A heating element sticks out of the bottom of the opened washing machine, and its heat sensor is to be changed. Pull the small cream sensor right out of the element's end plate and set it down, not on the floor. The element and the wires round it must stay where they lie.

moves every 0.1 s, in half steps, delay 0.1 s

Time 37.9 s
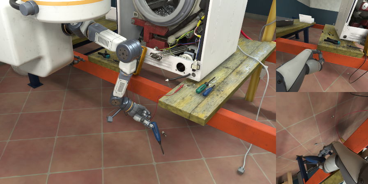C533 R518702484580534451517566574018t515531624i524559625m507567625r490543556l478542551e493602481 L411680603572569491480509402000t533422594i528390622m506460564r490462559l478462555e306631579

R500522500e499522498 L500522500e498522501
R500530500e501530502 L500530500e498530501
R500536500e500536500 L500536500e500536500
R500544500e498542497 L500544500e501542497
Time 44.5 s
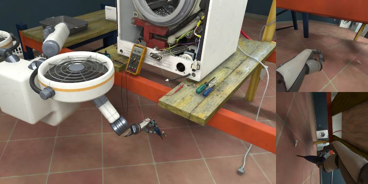C533 R531774566582557506522459588017t515531625i523560625m507566624r490543556l478542551e481707493 L411751603572569491480509402000t533422594i528390622m506460564r490462559l478462555e306703579

R524492567503492498500
R517494548
R510496524
hold
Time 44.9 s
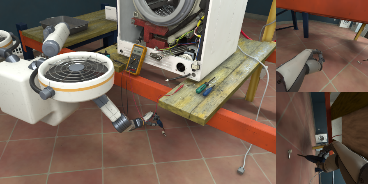C533 R536772582582556512516457589017t517531625i524560625m506566624r490543556l478542551e482710503 L411751603572569491480509402000t533422594i528390622m506460564r490462559l478462555e307703579

hold
hold
hold
Re482514492
Re466524490
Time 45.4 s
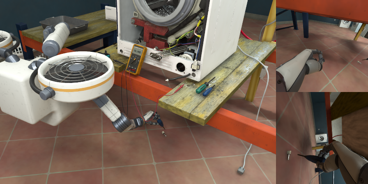C533 R537772582582556512516457589017t517531625i524560625m506566624r490543556l478542551e481711502 L411751603572569491480509402000t533422594i528390622m506460564r490462559l478462555e307703579

Re461526493
Re460524496
Rt501528488m499486494e460526498
R501500497e459526501
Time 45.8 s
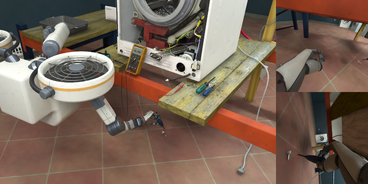C533 R536772582582556512516457589017t517531625i524560625m506566624r490543556l478542551e474716501 L411751603572569491480509402000t533422594i528390622m506460564r490462559l478462555e307703579

Re460524503
Re460522507
R499500498e464518510
Rt501513494i498493497m500496500r500501500e478510506
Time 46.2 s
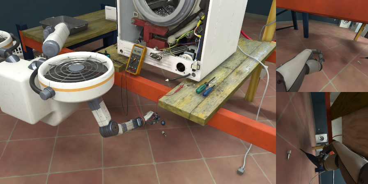C533 R536772582582556512516457589000t516548619i523555623m505555619r490543556l478542551e465721502 L411751603572569491480509402000t533422594i528390622m506460564r490462559l478462555e306703579

Rt502511496i498491497
Rt499490506i501500502m501505506r500497510l501497509
Rt499491506m501503505r500497510
Rt499495504i500498501m501501503
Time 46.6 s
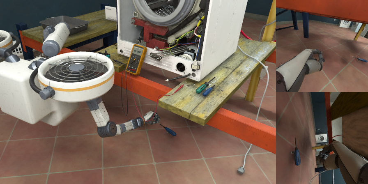C533 R536772582582556513516457589000t515544622i524555625m506557624r490541561l479540556e463722503 L411751603572569491480509402000t533422594i528390622m506460564r490462559l478462555e307703579

Rt500501501i500495500m500496500
Rm500495500
R503500501t500502500m500495500
R506502499504502502500t500502499m500499499
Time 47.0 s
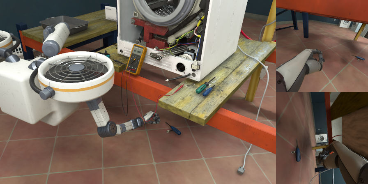C533 R536772582582556513516457589000t515542625i524551626m506554625r490540566l479539560e463722503 L411751603572569491480509402000t533422594i528390622m506460564r490462559l478462555e306703579

R506502499506504506500t502514495i498493497m499495497r500500498l500500498
Rt503522491i497489496m499492495r500500497
Rt501512496i498494498m500496498r500500497l501500497
R500500500t501503499i499498499m500499500r500500498
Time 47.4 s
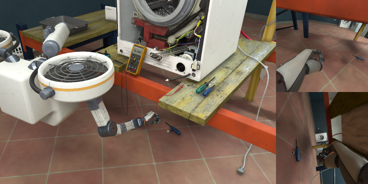C533 R537772582581558513519455587000t515546623i525550626m506552624r490540564l478539558e463722503 L411751603572569491480509402000t533422594i528390622m506460564r490462559l478462555e306703579

Rt501499500i500502500m500499499r500500498
Rt500485503i500517503m499491490r500500499
Rt499470504i498535503m499486472r500500501
Rt497451500i495545500m499491459r500500502l500500501
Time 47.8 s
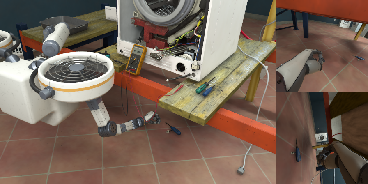C533 R537772582581558513519455587002t515537626i525561628m505547618r490540562l479539556e463722503 L411751603572569491480509402000t533422594i528390622m506460564r490462559l478462555e306703579

Rt501462498i493535496m501500463r500501503l500500502
Rt502474496i495521495r500500502
Rt502488497i495509497r500500502l500500502
Rm500501498
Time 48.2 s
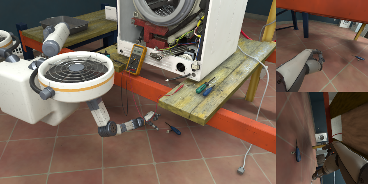C533 R537772582581558513519455587065t515492624i518602625m506543575r490540565l479539558e463722503 L411751603572569491480509402000t533422594i528390622m506460564r490462559l478462555e307703579

Rt500497499
R499500498t500504501i499497501
R493504481498502501500t500511501i500488501
R486508457498506501500t500515501
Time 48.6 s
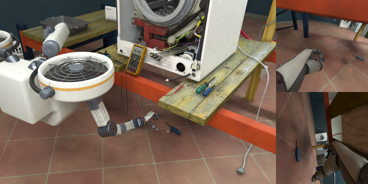C533 R537772581581558512519455587067t515491624i515603625m506543574r490540566l479539559e463722503 L411751603572569491480509402000t533422594i528390622m506460564r490462559l478462555e306703579

R477510430498510504500t500512500i500488500
R471512408496514505500t500511500i500488500
R472512394496518505500t500513500i500487500
R478510388499522505500t500513500i500488500
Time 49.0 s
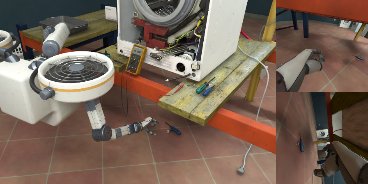C533 R532775564579561504528458586042t515507625i515585625m506543574r490540566l479539559e457721494 L411751603572569491480509402000t533422594i528390622m506460564r490462559l478462555e306703579

R488502393503526505500t500503500i500498500
R495498394506532506500t500513498i501486498m501500498r500500499l500500499
R502492397510536508500t500502500i500497500m501500500r500500501l500500501
R506490404511538507500t500502500l500500501
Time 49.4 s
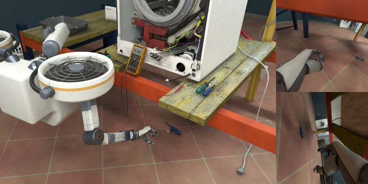C533 R529775537574566488550457575021t515521624i516571625m506543573r490540565l479539559e446716481 L411751603572569491480509402000t533422594i528390622m506460564r490462559l478462555e306703579

R506488413513538506500m500500501r500500501
R505486418515536505500
R505484418516536504500l500500499
R504484424516536504500
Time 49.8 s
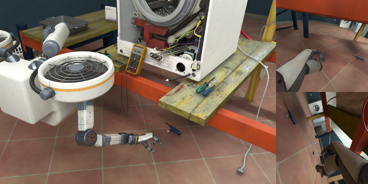C533 R530773520567570477568453556025t515519624i515575625m507543574r490540566l479539560e440714478 L411751603572569491480509402000t533422594i528390622m506460564r490462559l478462555e306703579

R502484425516536504500
R500482426518536503500
R498482427520536502500e486486485
R499480431519536500500e497482479
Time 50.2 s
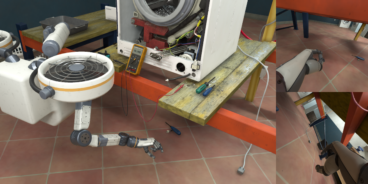C533 R530769502556577469583449525025t515519624i515575625m507543574r490540566l478539559e434712475 L411751603572569491480509402000t533422594i528390622m506460564r490462559l478462555e307703579

R498478434519534500500e492486486
R495476433521536499500e484490493
R495474436520536498500
R496474438519534496500
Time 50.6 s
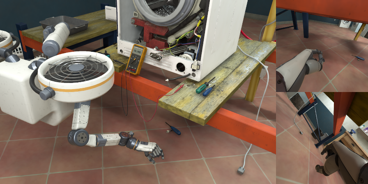C533 R529764487548581467585448495025t515519624i515575625m507543574r490540566l478539559e431709473 L411751603572569491480509402000t533422594i528390622m506460564r490462559l478462555e307703579

R496472438519534496500
R493472441520534495500
R493470441519534493500
R492468444518534492500e492498498
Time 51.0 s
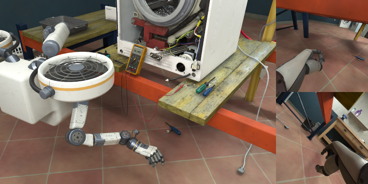C533 R528759476543584468579448469025t515519624i515575625m507543574r490540566l478539559e428708473 L411751603572569491480509402000t533422594i528390622m506460564r490462559l478462555e307703579

R493466446520534491500e495498499
R493464449520534491500e494500501
R492462451519532489500e495500503
R494458455520532486500e497502502
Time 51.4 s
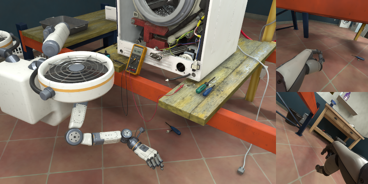C533 R526751464541586470564449443025t515519624i515575625m507543574r490540566l478539559e426708473 L411751603572569491480509402000t533422594i528390622m506460564r490462559l478462555e306703579

R495454456520532486500
R497450460521530485500
R500442465522530482500
R502434468521528481500
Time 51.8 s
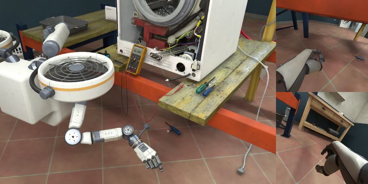C533 R525741455544586473543454422025t515519624i515575625m507543574r490540566l478539559e426708473 L411751603572569491480509402000t533422594i528390622m506460564r490462559l478462555e306703580

R507418477521524481500e521496492
R512404486521520481500e530492487
R514394492520516479500e539500495
R514388496517512478500e546500496
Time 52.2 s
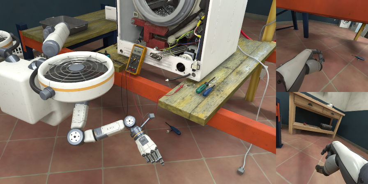C533 R528722450552583479522463410025t515519624i515575625m507543574r490540566l478539559e431708472 L411751603572569491480509402000t533422594i528390622m506460564r490462559l478462555e307703579

R516386500514510480500e555490486
R515388502515506482500e561480482
R515388502513504483500e564474483
R518386503511502484500e571468483
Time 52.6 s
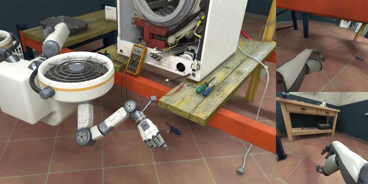C533 R531697450562577485511472405025t515519624i515575625m507543574r490540566l478539559e442706470 L411751603572569491480509402000t533422594i528390622m506460564r490462559l478462555e306703579

R522388506511500487500e577460485
R527390510509496488500e578452486
R537398520507488491500e574446491
R547412533502480496500
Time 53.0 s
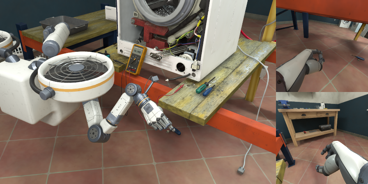C533 R539670453570571493512479403025t515519624i515575625m507543574r490540566l478539559e462695466 L411751603572569491480509402000t533422594i528390622m506460564r490462559l478462555e306703579

R557426550501470497500
R564442565499464498500
R566452577499462498500e552462513
R563462583500462500500e546464515
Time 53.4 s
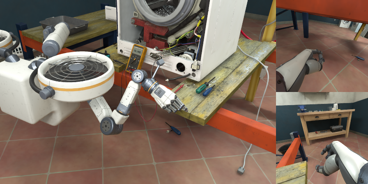C533 R552656466570570511535479409025t515519624i515575625m507543574r490540566l478539559e475685468 L411751603572569491480509402000t533422594i528390622m506460564r490462559l478462555e307703579

R563468591500460500500e544466520
R558474594499462498500e538470521
R554482596501464497500e534474522
R555490597502466499500e531474521
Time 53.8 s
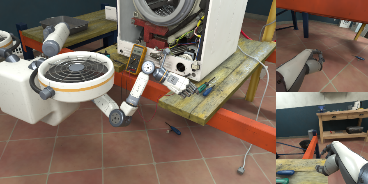C533 R565651488564570530559479422025t515519624i515575625m507543574r490540566l478539559e484678473 L411751603572569491480509402000t533422594i528390622m506460564r490462559l478462555e307703579

R555502597501472497500e525478518
R554516598501476495500e518484515
R553530597503480494500e514488512
R551538591503484494500
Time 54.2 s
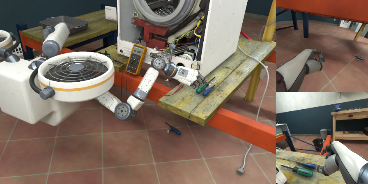C533 R577653509559568543572478435025t515519624i515575625m507543574r490540566l478539559e489673477 L411751603572569491480509402000t533422594i528390622m506460564r490462559l478462555e307703579

R544538578503488494500
R535530559503494494500
R518518531502498496500
R506508510
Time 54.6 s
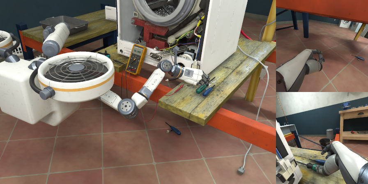C533 R584659522559565547575476439025t515519624i515575625m507543574r490540566l478539559e491672479 L411751603572569491480509402000t533422594i528390622m506460564r490462559l478462555e306703579

hold
hold
R501510506t500502500i500498500
R505520513t501510498i501490498m500500499r500500498l501500499
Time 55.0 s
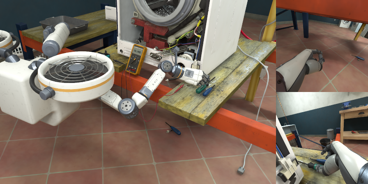C533 R584660522559565547575476439025t515519624i515575625m507543574r490540566l478539559e492672479 L411751603572569491480509402000t533422594i528390622m506460564r490462559l478462555e306703579

R507526517t500505499i500496499m499500500r500500499l501500500
R507526517t500512498i501489498m500500498r500500498l500500498
R506526515t499496501i499504501m500500501r500500501l500500501
R505524509
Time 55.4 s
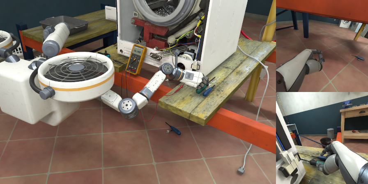C533 R586666526559565547575476439011t516529623i516566624m506543573r490540565l479539558e492672479 L411751603572569491480509402000t533422594i528390622m506460564r490462559l478462555e306703579

R503522505e499512503
R502520503e497518502
R501518502e497510499
R503516501
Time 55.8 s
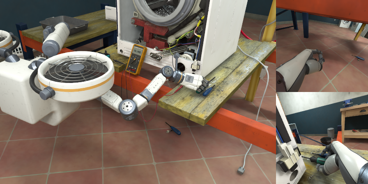C533 R586670527560565547575476439020t515522624i515572625m506543574r490540566l479539559e492674480 L411751603572569491480509402000t533422594i528390622m506460564r490462559l478462555e307703579

R502516499
hold
hold
R502504499499502505500
R503494501495502508500r499500501
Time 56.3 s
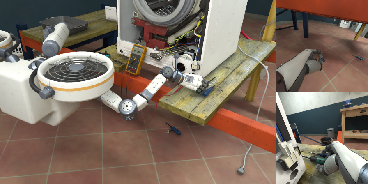C533 R586670527559565547575475439021t515522624i515572625m506543574r490540566l479539559e492674480 L411751603572569491480509402000t533422594i528390622m506460564r490462559l478462555e307703579

R502490503493502509500
R502492503491504512500
R501496502489504513500
R501498502488504514500
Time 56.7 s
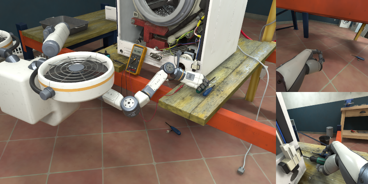C533 R587669527555572542576478439021t515522624i515572625m506543574r490540566l479539560e494670482 L411751603572569491480509402000t533422594i528390622m506460564r490462559l478462555e306703579

R502498503489504516500
R502498503489504516500
R502500503489504513500
R501504502490504511500
